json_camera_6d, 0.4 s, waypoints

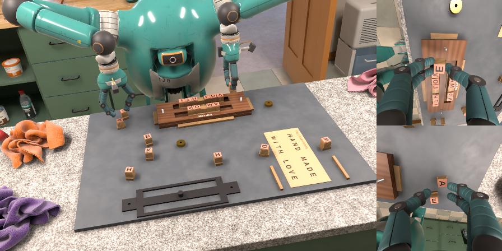R -228 -54 1221, 9 80 60, -93 28 -23, 31, tips 0 -25 145, 12 23 147, -12 23 147. L 151 -143 1261, 11 86 49, 10 48 -87, 18, tips 0 18 145, 12 -17 146, -12 -17 146. Base. Camera 1605, -9 -80 -60
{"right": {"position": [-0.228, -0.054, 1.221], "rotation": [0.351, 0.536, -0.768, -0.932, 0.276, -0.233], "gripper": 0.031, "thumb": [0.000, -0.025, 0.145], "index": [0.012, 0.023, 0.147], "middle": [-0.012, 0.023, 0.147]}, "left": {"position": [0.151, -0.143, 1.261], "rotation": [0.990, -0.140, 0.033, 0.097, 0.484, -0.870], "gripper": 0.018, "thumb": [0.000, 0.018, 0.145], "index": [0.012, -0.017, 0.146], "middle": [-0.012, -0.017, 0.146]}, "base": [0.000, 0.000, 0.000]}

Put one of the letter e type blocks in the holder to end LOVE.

{"right": {"position": [-0.230, -0.047, 1.226], "rotation": [0.325, 0.541, -0.776, -0.942, 0.255, -0.216], "gripper": 0.031, "thumb": [0.000, -0.024, 0.145], "index": [0.012, 0.023, 0.147], "middle": [-0.012, 0.023, 0.147]}, "left": {"position": [0.136, -0.128, 1.278], "rotation": [0.987, -0.151, 0.058, 0.123, 0.475, -0.871], "gripper": 0.003, "thumb": [0.000, 0.010, 0.142], "index": [0.012, -0.010, 0.144], "middle": [-0.012, -0.010, 0.144]}, "base": [0.000, 0.000, 0.000]}
